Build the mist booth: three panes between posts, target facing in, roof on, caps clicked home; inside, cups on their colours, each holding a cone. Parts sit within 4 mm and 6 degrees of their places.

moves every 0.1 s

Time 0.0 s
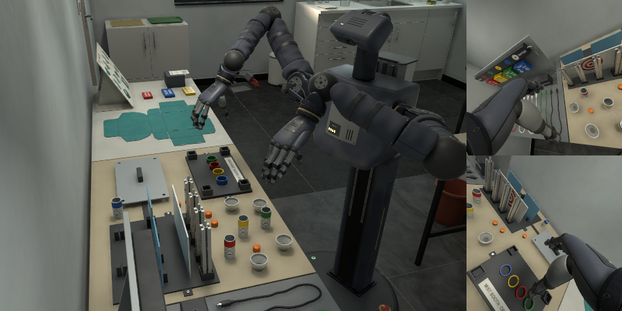C529 R484649581500600500422500437096t515488623i521606624m504606625r487607622l472604602e537577666 L532632472500600500578500563096t515512623i521394624m504394625r487393622l472396602e615607441

hold
R500498500 L500499500
R500495500e500495500 L500495500e500495500
R500489500e500488500 L500489500e500489500
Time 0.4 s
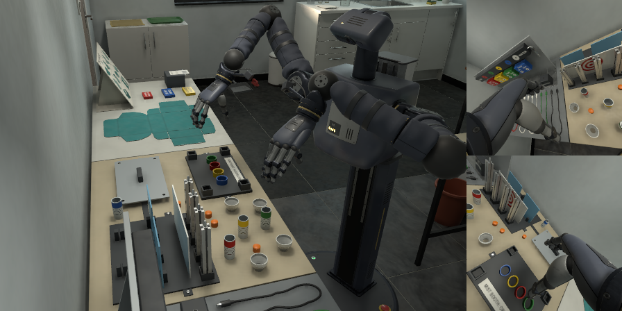C529 R484647581500600500422500437096t515488623i521606624m504606625r487607622l472604602e537576666 L532630472500600500578500563096t515512623i521394624m504394625r487393622l472396602e615606441

R500484500e500483500 L500484500e500483500
R501480500e500481500 L501480500e500481500
R501476500e501480501 L501475500e499478501
R500475500e502480501 L500475500e499477501
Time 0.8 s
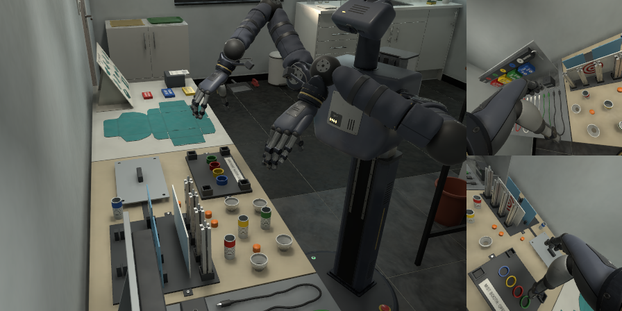C529 R484638581500600500422500437096t515488623i521606624m504606625r487607622l472604602e537568666 L532621472500600500578500563096t515512623i521394624m504394625r487393622l472396602e615598441

R500479500e501481500 L500479501e500480500
R500481500e500481500 L500481500e500481500
R500480500e500481500 L500480500e500481500
R500481500e500481500 L500481500e500481500
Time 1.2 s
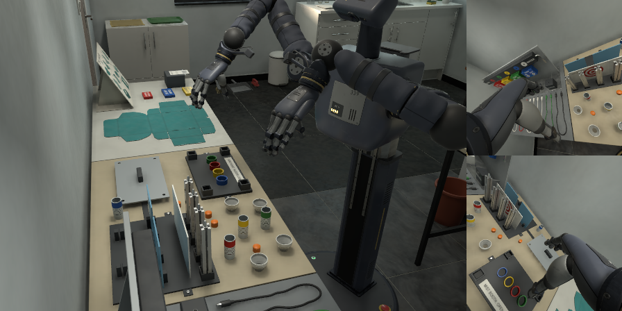C529 R484629581500600500422500437096t515488623i521606624m504606625r487607622l472604602e537559666 L532612472500600500578500563096t515512623i521394624m504394625r487393622l472396602e614589441

R500482500e499481500 L500482500e500482500
R500481500e499480500 L500481500e500481500
R500479500e500480500 L500479500e500479500
R500480500e500480500 L500480500e500480500
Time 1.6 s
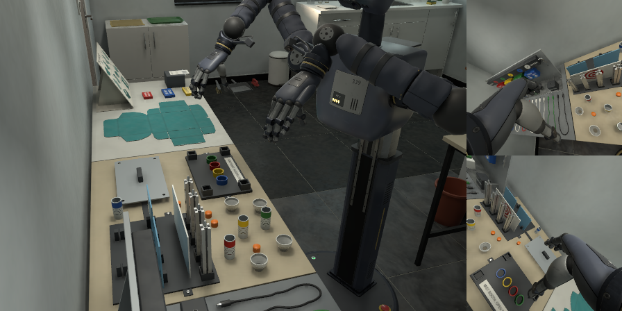C529 R484620581500600500422500437096t515488623i521606624m504606625r487607622l472604602e537551666 L532603472500600500578500563096t515512623i521394624m504394625r487393622l472396602e614580442

R500480500e500480500 L500480500e500480500
R500481500e500480500 L500481500e500480500
R500481500e500480500 L500481500e500481500
R500481500e500480500 L501481500e500481500
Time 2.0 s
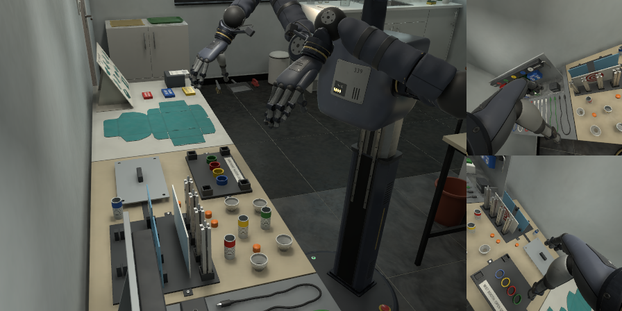C529 R484612581500600500422500437096t515488623i521606624m504606625r487607622l472604602e537542666 L532595472500600500578500563096t515512623i521394624m504394625r487393622l472396602e614572442

R501479500e500480500 L501480500e500480500
R501479500e500480500 L500479500e500479500
R500480500e500480500 L500479500e500479500
R500481500e500480500 L500481500e500481500
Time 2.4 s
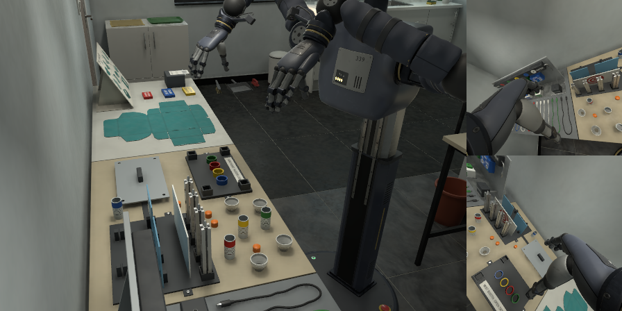C529 R484603581500600500422500437096t515488623i521606624m504606625r487607622l472604602e537533666 L532585472500600500578500563096t515512623i521394624m504394625r487393622l472396602e614563442

R500482500e499480500 L500482500e500481500
R500484500e498480499 L500485500e501482499
R500489500e498483499 L500489500e501486499
R500495500e499491499 L500494500
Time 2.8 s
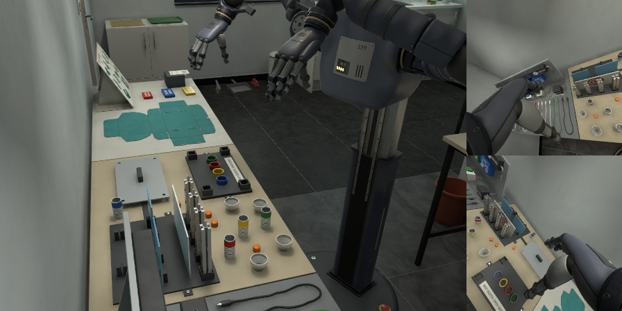C529 R484597581500600500422500437096t515488623i521606624m504606625r487607622l472604602e537524666 L532580472500600500578500563096t515512623i521394624m504394625r487393622l472396602e615555441

hold
L500500500
hold
hold
L501499499
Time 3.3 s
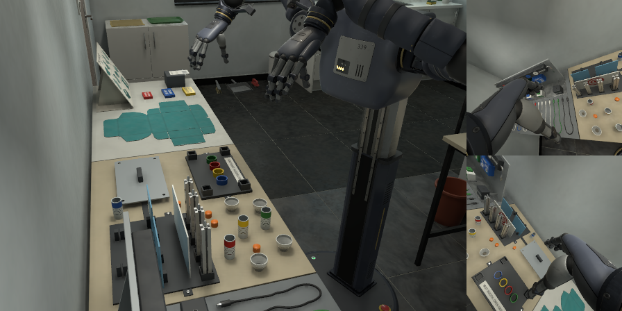C529 R484597581500600500422500437096t515488623i521606624m504606625r487607622l472604602e537524666 L532580472500600500578500563096t515512623i521394624m504394625r487393622l472396602e615555441

L503499493
L504500486
L507500474
L511500464
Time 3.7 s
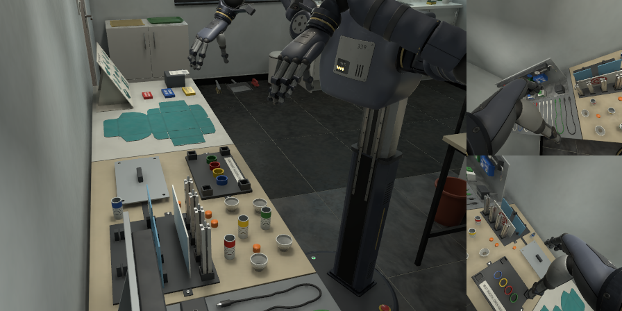C529 R484597581500600500422500437096t515488623i521606624m504606625r487607622l472604602e537524666 L534580466500600500578500563096t515512623i521394624m504394625r487393622l472396602e619556440

L513499458
L514499454
L514500453e528506496
L514500454
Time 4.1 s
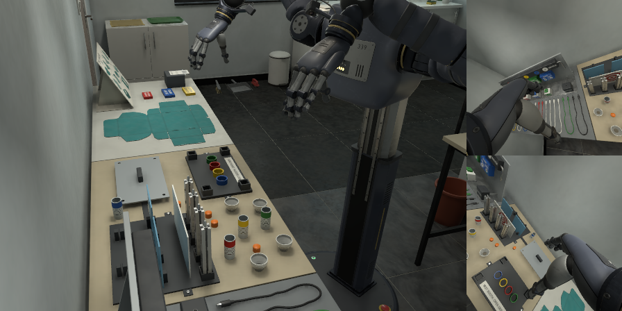C529 R484597581500600500422500437096t515488623i521606624m504606625r487607622l472604602e537524666 L540580446500600500578500563096t515512623i521394624m504394625r487393622l472396602e631560437

L513499454
L513500454
L513500455
L512500459
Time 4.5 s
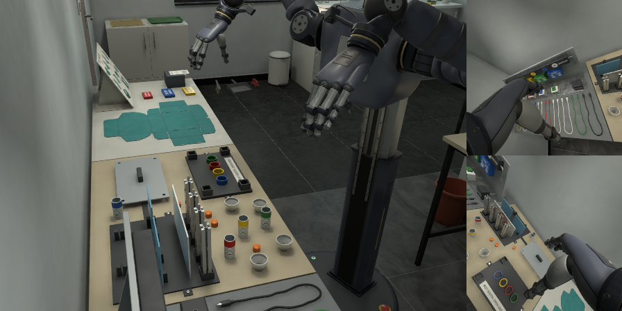C529 R484597581500600500422500437096t515488623i521606624m504606625r487607622l472604602e537524666 L546580426500600500578500563096t515512623i521394624m504394625r487393622l472396602e640563437

L509499468
L507500478
L503500489
hold
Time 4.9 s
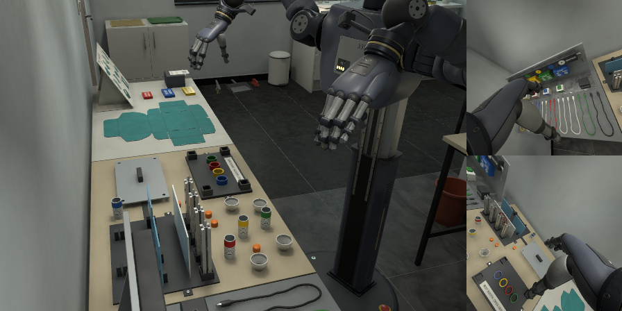C529 R484597581500600500422500437096t515488623i521606624m504606625r487607622l472604602e537524666 L549580415500600500578500563096t515512623i521394624m504394625r487393622l472396602e642564437

L500499500
L500500500
hold
hold
B503500505
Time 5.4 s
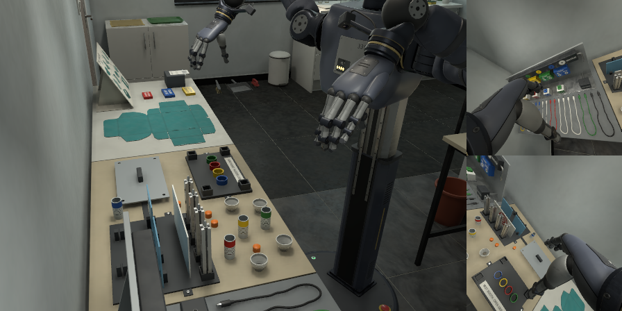C529 R484597581500600500422500437096t515488623i521606624m504606625r487607622l472604602e537524666 L550580415500600500578500563096t515512623i521394624m504394625r487393622l472396602e642564437

B512500519
L500500499 B522501534
R497501495 B525501540
R497501493 B520501530
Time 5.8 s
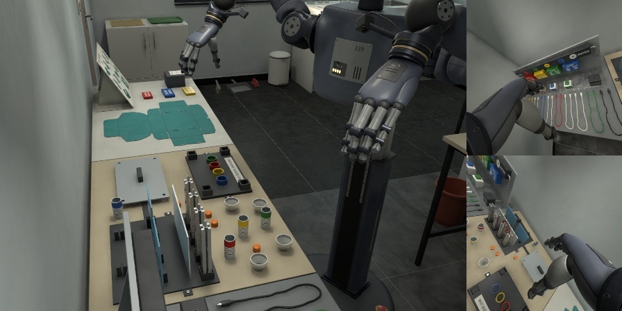C529 R477597562500600500429500430096t515488623i521606624m504606625r487607622l472604602e523524654 L558580403500600500571500570096t515512623i521394624m504394625r487393622l472396602e648564435

B509500513
R504498506 L503497505
hold
hold
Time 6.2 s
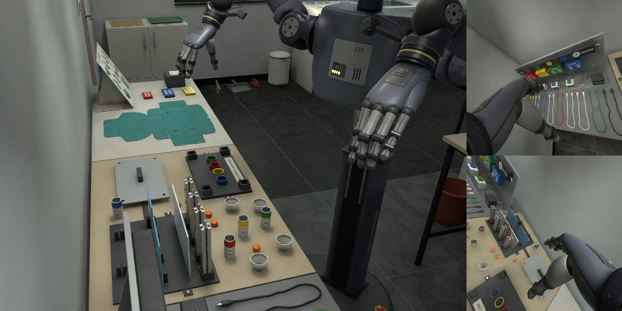C529 R478596561500600500429500429096t515488623i521606624m504606625r487607622l472604602e520524650 L560579403500600500571500571096t515512623i521394624m504394625r487393622l472396602e649564434

hold
hold
L497504494
hold
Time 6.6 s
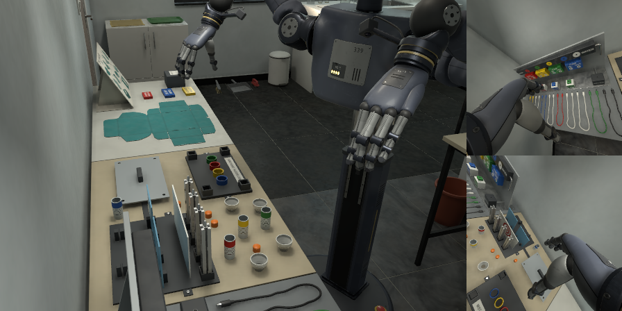C529 R476597559500600500429500429096t515488623i521606624m504606625r487607622l472604602e520524650 L559580401500600500571500571096t515512623i521394624m504394625r487393622l472396602e649564434

hold
hold
hold
Rr500498500
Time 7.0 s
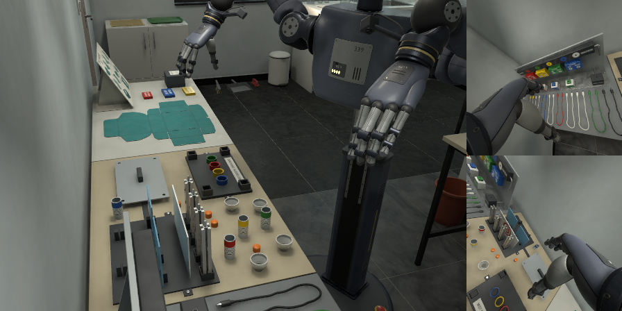C529 R477597561500600500429500429096t515488623i521606624m504606625r487607622l472604602e520524650 L560579403500600500571500571096t515512623i521394624m504394625r487393622l472396602e649564434

Ri501500500m501500500r500475500l501490505 L499502497
Ri502500500m502500500r501445484l504460505
Ri502500500r502441459l507438484
Rr502462446l506448457
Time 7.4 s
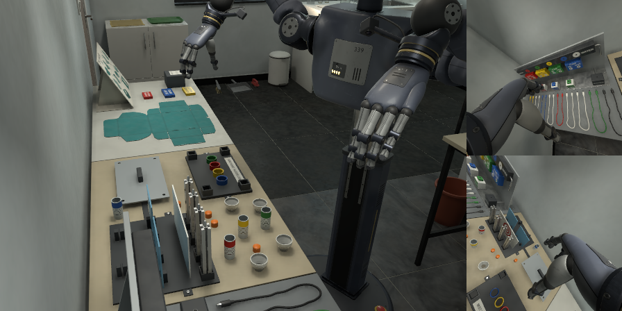C529 R477597561500600500429500429096t515488623i523605624m506606625r489545594l477550599e520524650 L560580402500600500571500571096t515512623i521394624m504394625r487393622l472396602e649564434

Rr502487462l503475456
Rl500497475
Rr500500496l500500493
Rr500500498l501500498
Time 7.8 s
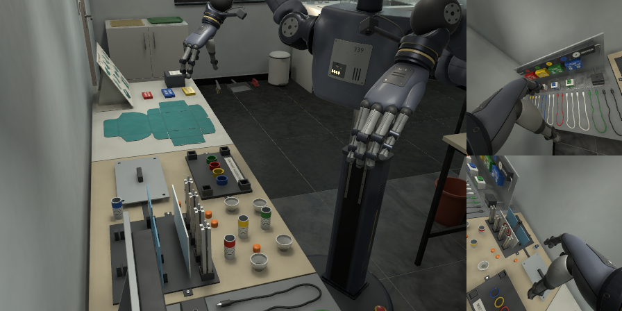C529 R477597560500600500429500429096t515488623i523606624m506606625r490540567l478538563e520524650 L559580402500600500571500571096t515512623i521394624m504394625r487393622l472396602e649564434

R500500500l501500498
R500502500500499500500
R499505500500498500500l500500498e493508503
R498507499501497500500e489514504
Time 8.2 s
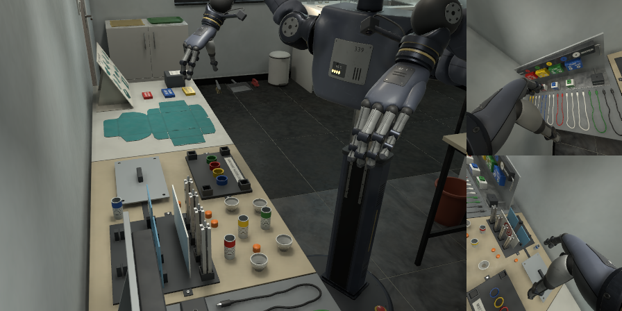C529 R477598560500600500431500428096t515488623i523606624m506606625r490540566l479538561e518525651 L560580403500600500571500571096t515512623i521394624m504394625r487393622l472396602e649564434

R498509498501497499500l500500499e487516504
R498512497501496499500l500501499e484519504
R497514496501495500500e481524504
R497516495501494500500e480528504
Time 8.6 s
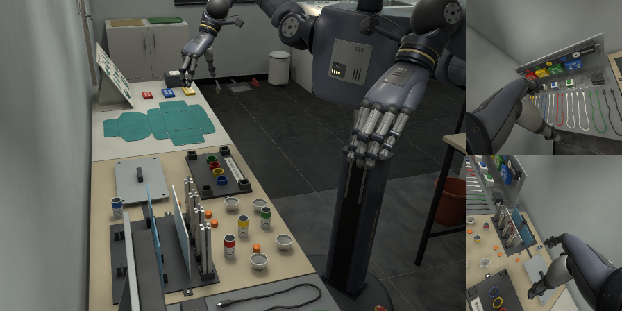C529 R476604559501600502436502423096t515488623i523606624m506606625r490540566l479539560e511534652 L559580402500600500571500571096t515512623i521394624m504394625r487393622l472396602e649564434

R498519494500494500500e480531503
R498521493500494500500e479536502
R499522491501493500500e477541500
R499524488501493500500e477544498
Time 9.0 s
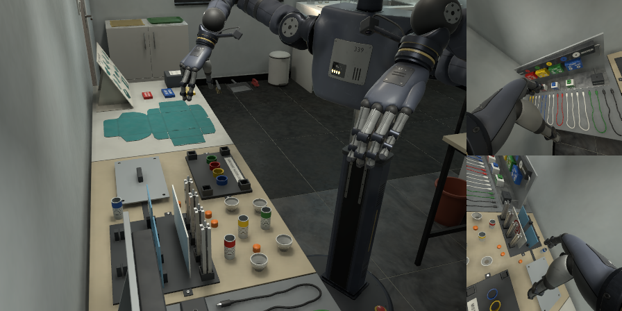C529 R475613555501600503444503417096t515488623i523606624m506606625r490540566l479539560e502550653 L559580403500600500571500571096t515512623i521394624m504394625r487393622l472396602e649564434

R500525486500493500500e479548495
R502526484500493501500e481551493
R504526482500493501500
R505527481500493501500
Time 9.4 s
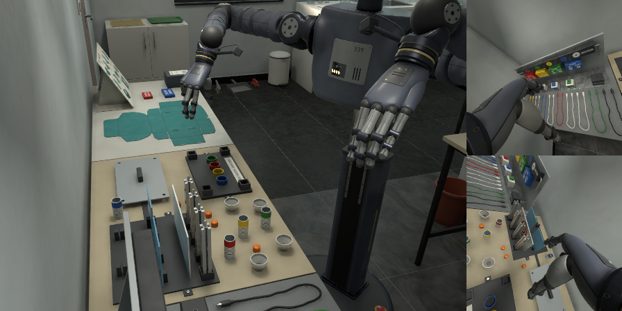C529 R476625548500600503453503412096t515488623i523606624m506606625r490540566l479539560e493572649 L559580403500600500571500571096t515512623i521394624m504394625r487393622l472396602e649564434

R507527479500493501500
R509527477500493501500
R511525475499494501500e497556476
R513523474499495501500e501556473
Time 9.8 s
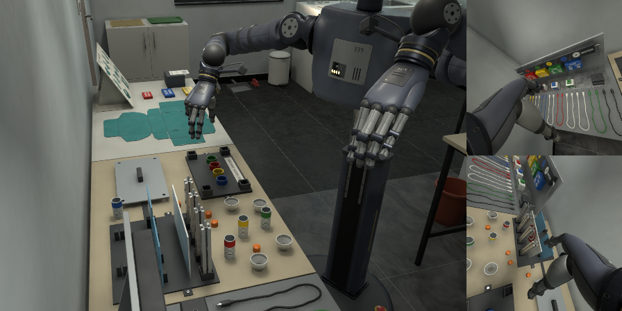C529 R480636538499600502462502407096t515488623i523606624m506606625r490540566l479539560e490596640 L559580402500600500571500571096t515512623i521394624m504394625r487393622l472396602e649564434

R515522474499495500500e504551471
R517519473499495500500e507547470
R519517473500496501500e509544468
R520515474500496501500e513541468
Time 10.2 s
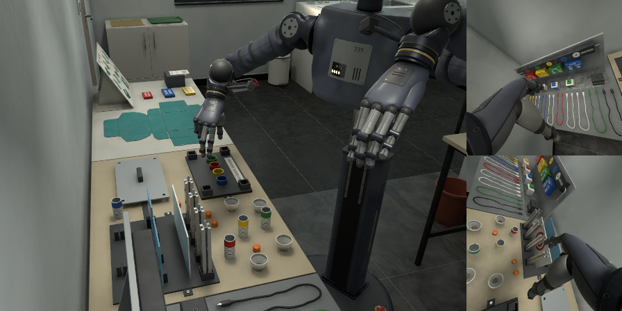C529 R488645526498600502469501405096t515488623i523606624m506606625r490540566l479539560e493618627 L559580403500600500571500571096t515512623i521394624m504394625r487393622l472396602e649564434

R520513475499496500500e515537469
R520511477499497499500e517533470
R520508478499498500500e517529470
R519506480500498500500e517525472
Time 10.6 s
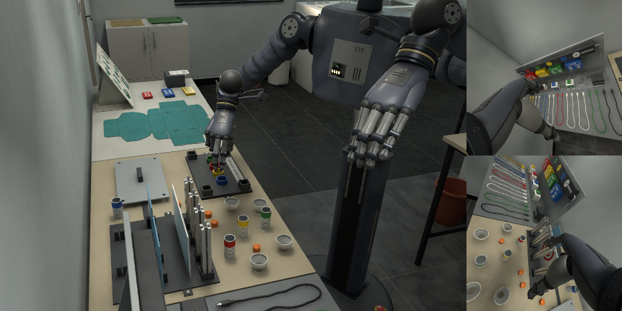C529 R497649516499600500473500404096t515488623i523606624m506606625r490540566l479539560e500633613 L559580402500600500571500571096t515512623i521394624m504394625r487393622l472396602e649564434

R518505482500498500500e517521474
R516503484499498499500e516517477
R514502486e514514480
R512501489500499500500e512511483
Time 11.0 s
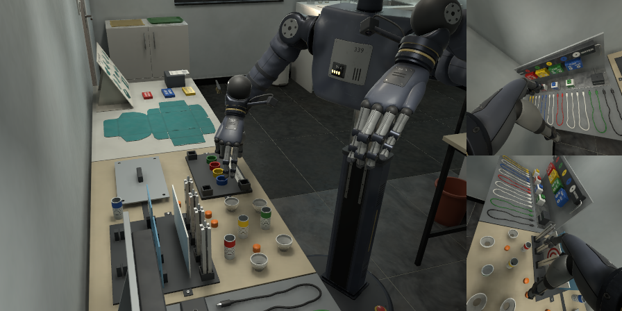C529 R504650509500600500475500403096t515488623i523606624m506606625r490540566l479539560e507641603 L559580402500600500571500571096t515512623i521394624m504394625r487393622l472396602e649564434

R510500491500499500500e510508487
R507500494e507505491
R504500497e504503495
R502500499
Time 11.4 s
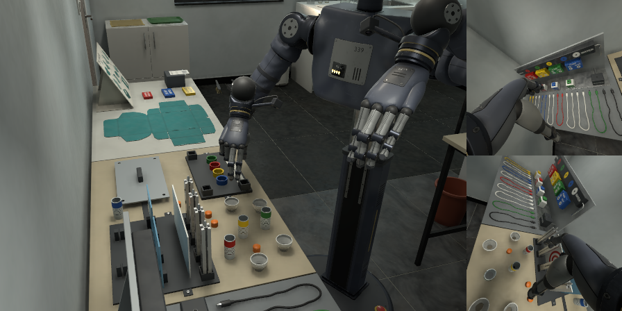C529 R506650507500600500476500403096t515488623i523606624m506606625r490540566l479539560e511643599 L559580402500600500571500571096t515512623i521394624m504394625r487393622l472396602e649564434

hold
hold
R506504502t500505501i500491501m500494500
R513510504t500512501i500485501m500488500
R520522506i501486501m500488500
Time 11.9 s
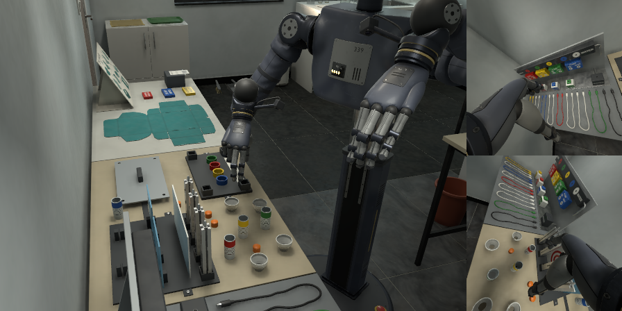C529 R509653507500600500476500403090t515493624i523596626m506600625r490540566l479539560e512644600 L559580402500600500571500571096t515512623i521394624m504394625r487393622l472396602e649564434

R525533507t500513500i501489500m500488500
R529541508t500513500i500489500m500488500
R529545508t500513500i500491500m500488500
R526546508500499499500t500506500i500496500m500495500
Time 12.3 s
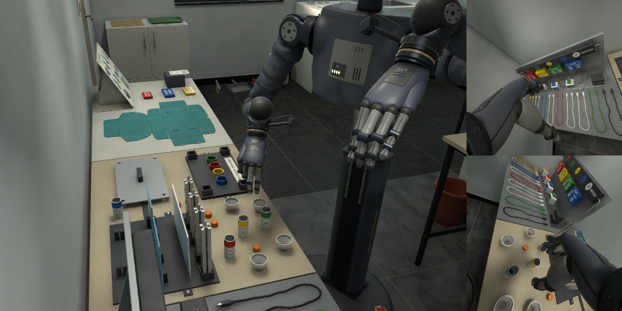C529 R521670511500600500476500403059t515509624i524582626m506585625r490540566l479539560e523648610 L559580403500600500571500571096t515512623i521394624m504394625r487393622l472396602e649564434

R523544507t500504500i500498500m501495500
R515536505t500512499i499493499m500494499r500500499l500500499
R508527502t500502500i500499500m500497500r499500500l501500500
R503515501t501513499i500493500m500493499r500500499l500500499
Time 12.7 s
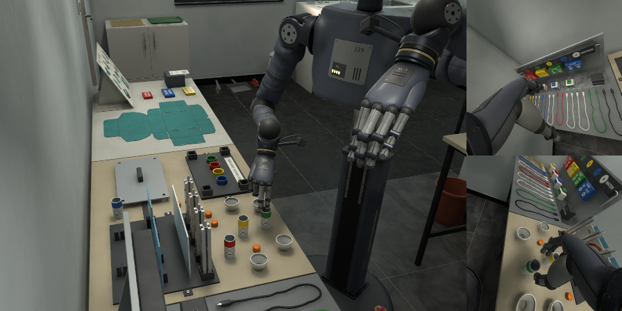C529 R528686513501600500477500403044t515518624i523577625m506578625r490540566l479539559e531649616 L560580403500600500571500571096t515512623i521394624m504394625r487393622l472396602e649564434

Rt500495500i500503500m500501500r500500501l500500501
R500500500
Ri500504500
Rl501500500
